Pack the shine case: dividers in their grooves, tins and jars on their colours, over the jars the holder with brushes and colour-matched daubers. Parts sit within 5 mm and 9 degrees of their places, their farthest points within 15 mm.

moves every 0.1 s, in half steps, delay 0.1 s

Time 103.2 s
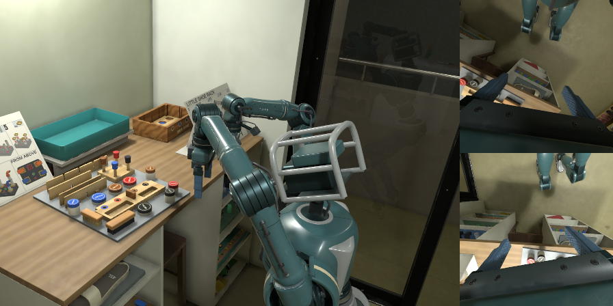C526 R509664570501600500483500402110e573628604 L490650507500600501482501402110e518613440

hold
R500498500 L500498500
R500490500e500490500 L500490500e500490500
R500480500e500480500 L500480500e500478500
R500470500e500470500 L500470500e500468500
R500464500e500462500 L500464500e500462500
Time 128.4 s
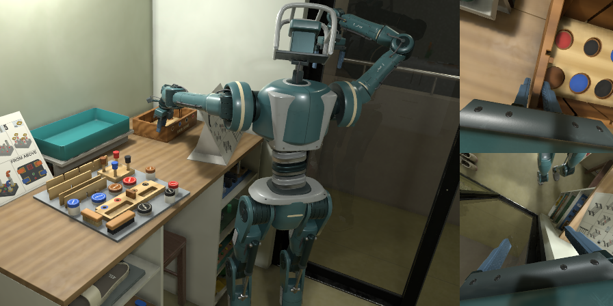C526 R613604698500600499403500475110e671568654 L425703731481598508540500592015e453634655

hold
hold
hold
L506500497500498500500
L512500492500496500500
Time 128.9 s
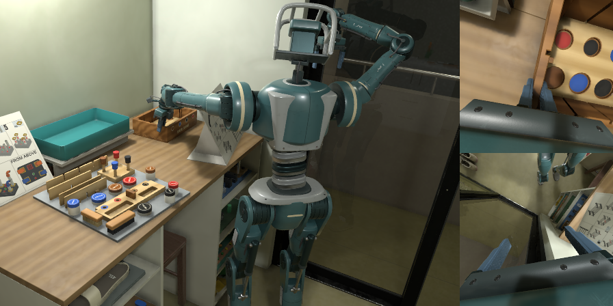C526 R613604698500600499403500475110e671568654 L425703731481598509540500592014e453634654

L525500483499490499500
L535500473499484499500
L546500464499480499500
L547498457499478499500
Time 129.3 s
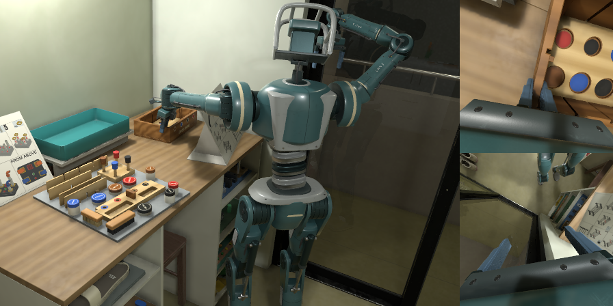C526 R612604698500600499403500475110e671568654 L431704728479598508533500594014e449633650

L546496450500478497500
L542496445500480497500
L535494441499482499500
L528494439499486499500
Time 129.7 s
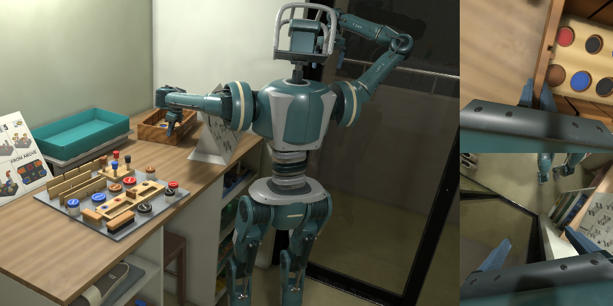C526 R612604698500600499403500475110e671568654 L440704718480598505522500597014e444632643

L513494434500494500500
L502494431500500500500
L489494432501504499500
L480494434500506500500
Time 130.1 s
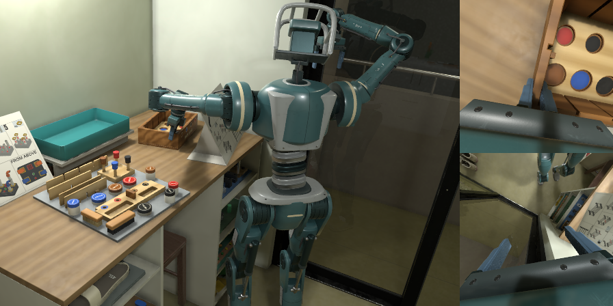C526 R613604698500600499403500475110e671568654 L441704707480598505524500597014e438631632

L473494438500508500500
L469494439500510500500
L465494440500510500500
L463494442500510500500
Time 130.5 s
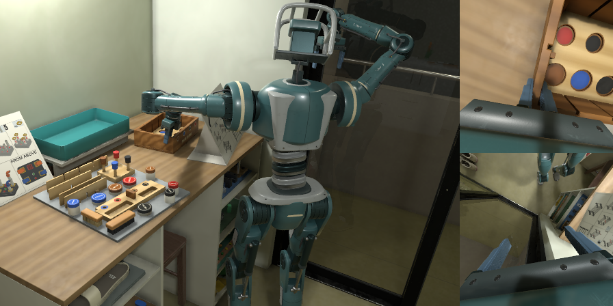C526 R613604698500600499403500475110e671568654 L436704696481598507534500594014e434629620

L463494442501510501500
L465494440501510501500
L466494439501508501500
L468494438501506501500
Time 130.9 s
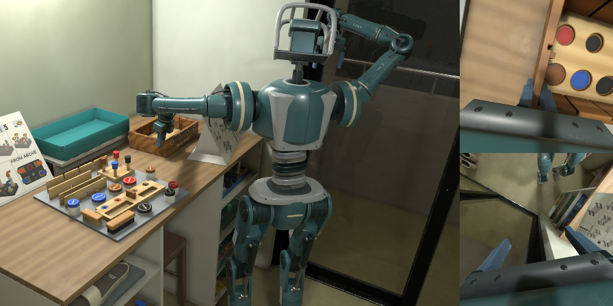C526 R613604698500600499403500475110e671568654 L429704685482598509543500590014e432628609

L472494436501504501500
L478494434
L486494431
L493494430500494500500
